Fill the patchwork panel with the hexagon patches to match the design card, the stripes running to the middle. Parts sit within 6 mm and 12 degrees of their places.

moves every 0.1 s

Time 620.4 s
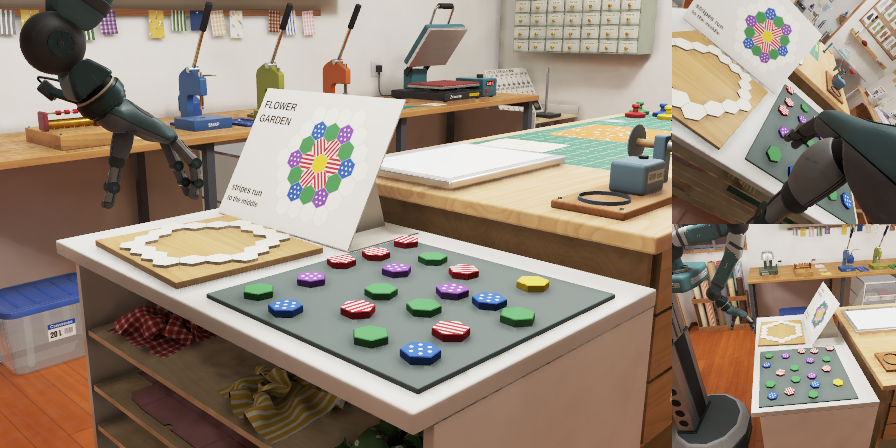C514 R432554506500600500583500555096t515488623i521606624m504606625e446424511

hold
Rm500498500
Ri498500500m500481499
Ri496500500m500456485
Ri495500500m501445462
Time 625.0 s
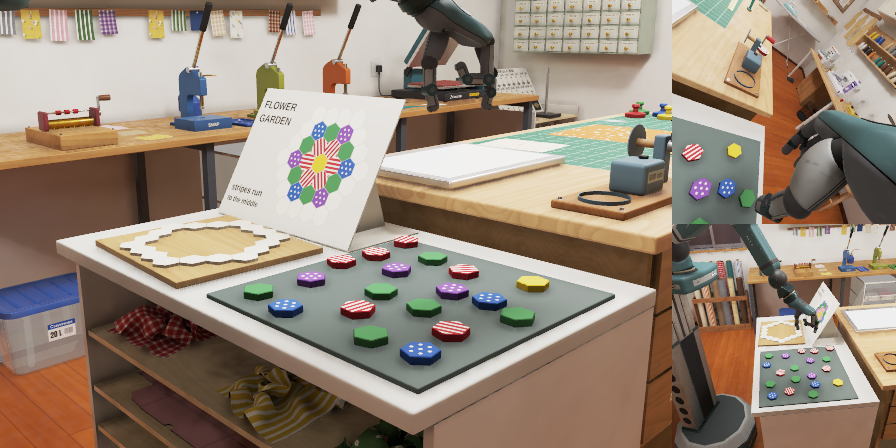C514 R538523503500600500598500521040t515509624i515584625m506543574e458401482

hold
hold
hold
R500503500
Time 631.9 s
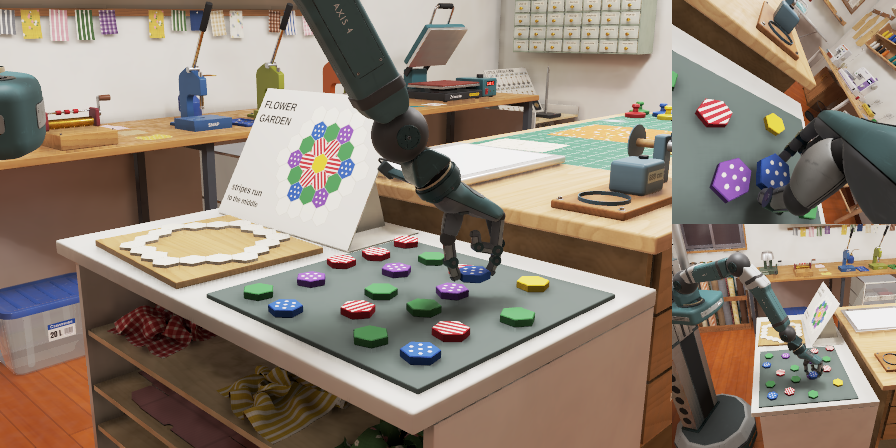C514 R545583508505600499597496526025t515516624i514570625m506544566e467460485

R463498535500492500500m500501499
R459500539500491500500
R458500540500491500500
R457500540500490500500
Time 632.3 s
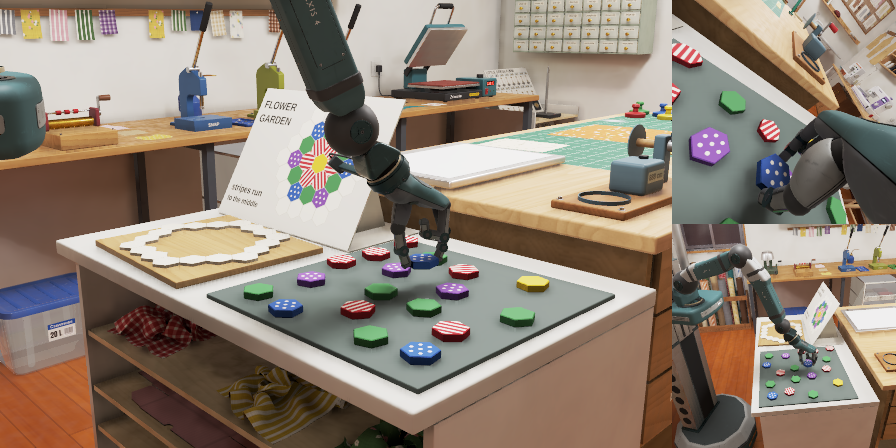C514 R530583522505600500593495536026t515516624i514570625m506544565e462454494

R456500540500490500500
R456500539500490500500
R456500540500489500500
R456501540500489500500
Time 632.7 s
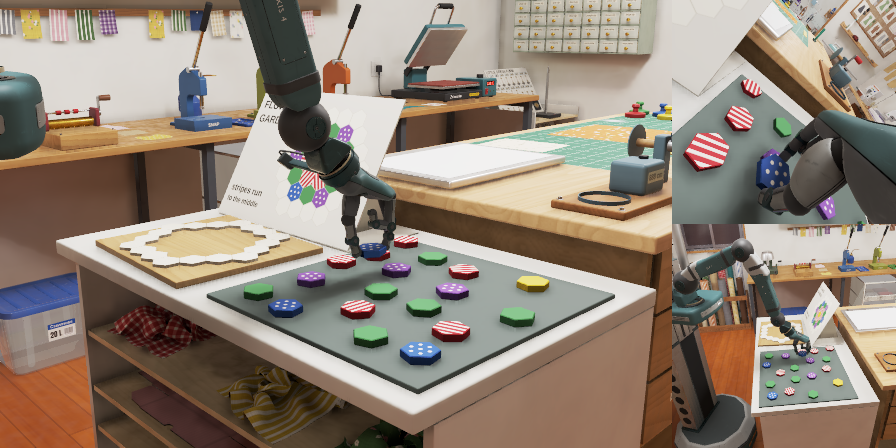C514 R512583537506600500586495550026t515516624i514570625m506545565e456450504

R456500540500489500500
R456500540501488499500
R456500541501488499500
R457501541500488500500
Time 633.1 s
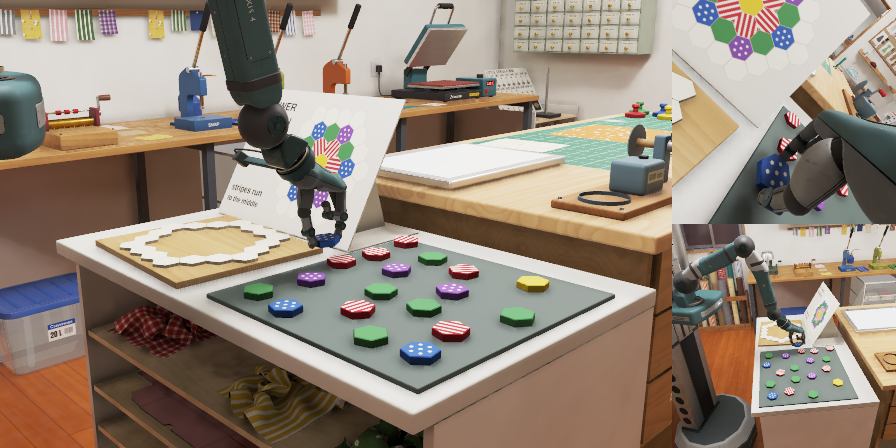C514 R491583555507600502575493566026t515516624i514570625m506545565e448448514

R457500542500488500500
R457500543500487500500
R458500543501487500500
R459500544501488500500
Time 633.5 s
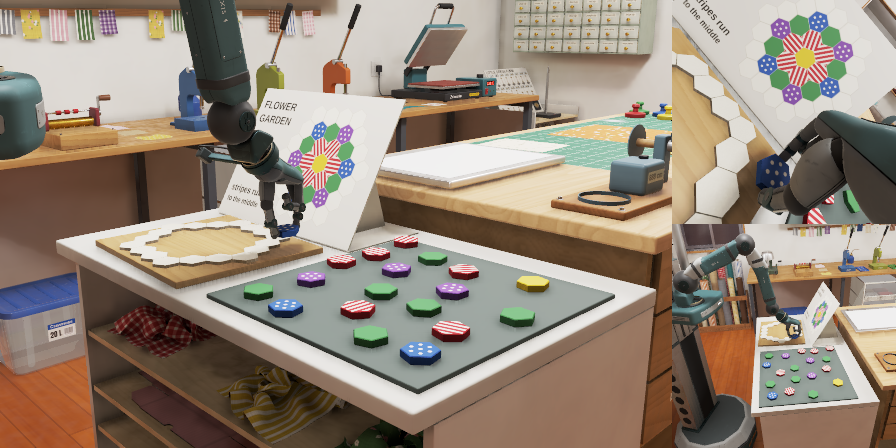C514 R474583572507600503562493578026t515516624i514570625m506545565e439448524

R460500544501488500500
R460500544501488500500
R461500544501488500500
R461500543501489500500
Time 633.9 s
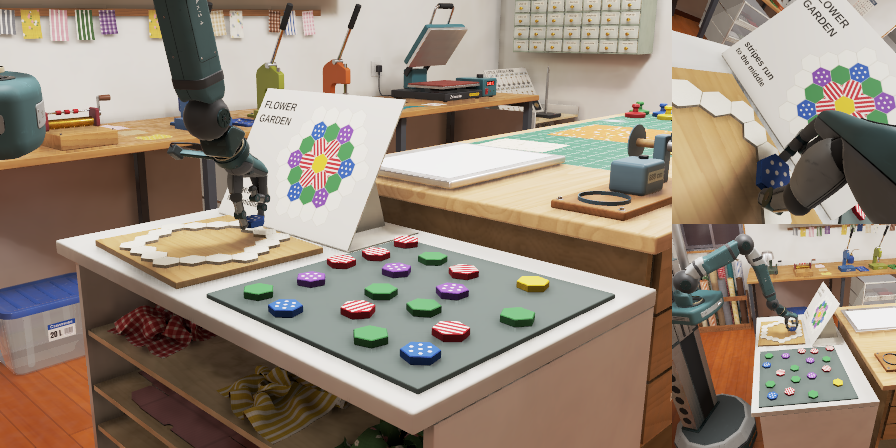C514 R457583590507600505547492588026t515516624i514570625m506545565e429450533

R464500541501490500500
R470503534501492500500
R477507525501494500500
R486508514501496500500
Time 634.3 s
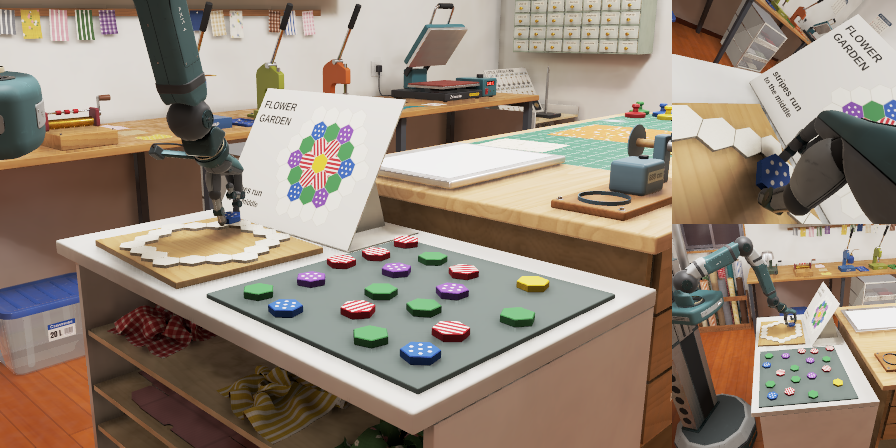C514 R446585602507600507538491592026t515516624i514570625m506545565e421453539

R494506507
R498504502
hold
hold
hold
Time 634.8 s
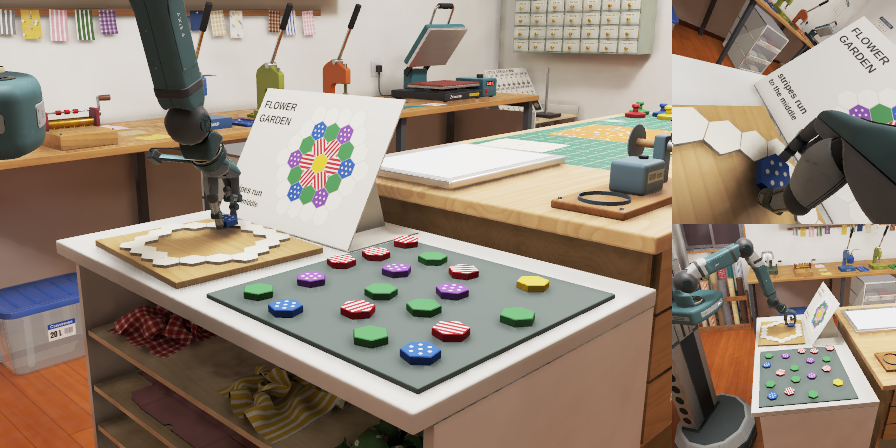C514 R445586603507599507537491593026t515516624i514570625m506545565e420456540

R500499501
R501499502501499499500
R501500502t499508499i502493499
R501503501502500499500
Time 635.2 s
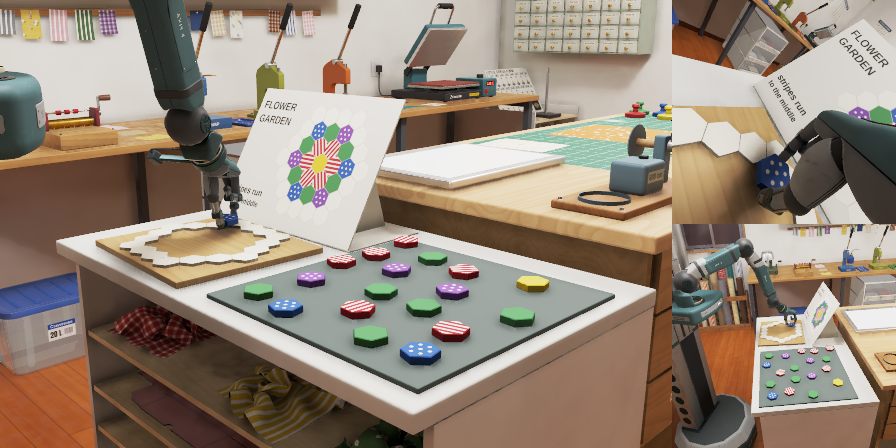C514 R445586604508599508536490593026t515516624i515570625m506545565e420456540

R501507501
R500509500
R500508501
R501505501
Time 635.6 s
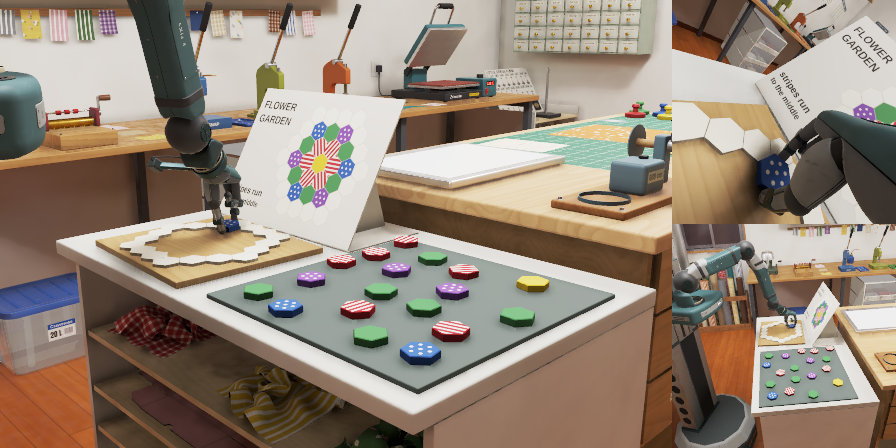C514 R446589605508599510536488592026t514516624i516570625m506545565e421459541

hold
R500501500
hold
Rt502508499
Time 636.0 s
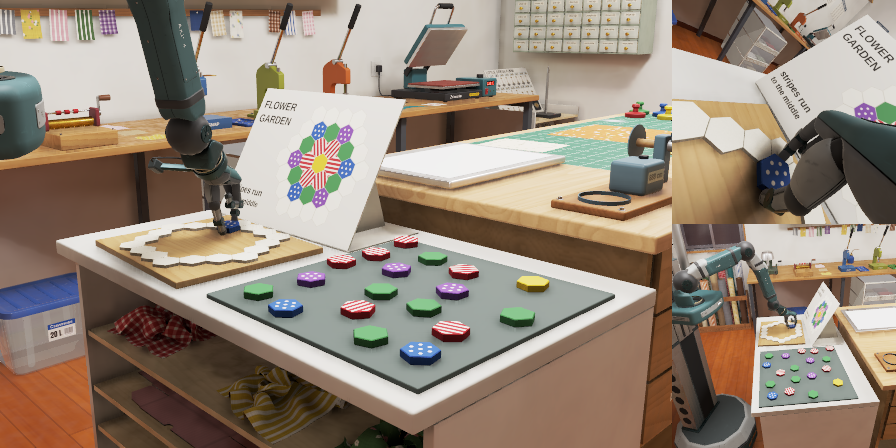C514 R446590605508599510536488592026t514516624i516570625m506545565e421459541

Rt501506499i500494499
Rt500502500i500498500
R500500500t500499500i500501500
Rt500497500i500503500
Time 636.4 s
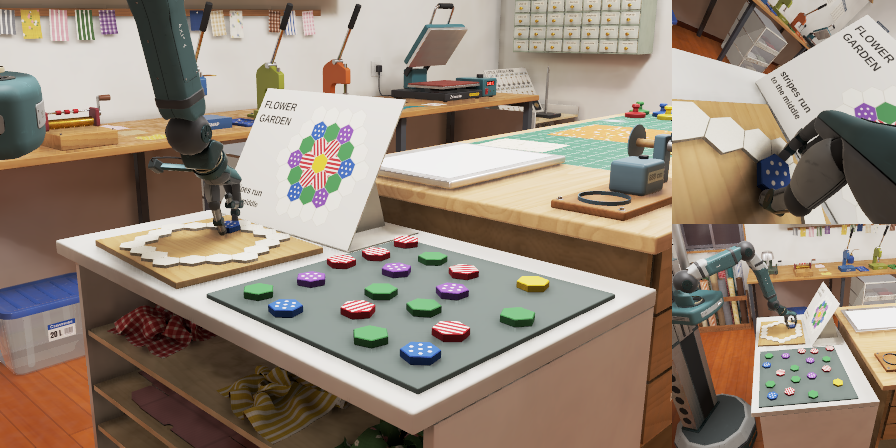C514 R446590605508599509536488592027t513515624i515571626m506545565e421459541

Rt500495500i500505500
Rt501494500i500509500m500499504
Ri500506500m500500506
Rt502496500m500500506
